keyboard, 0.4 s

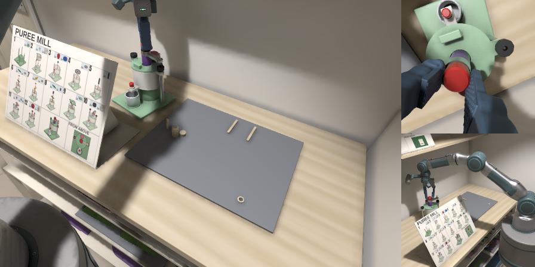R -168 333 805, 2 100 1, -27 -1 96, 28. Base. Camera 546, 4 68 73, 100 -6 0

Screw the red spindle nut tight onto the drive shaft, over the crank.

> z15
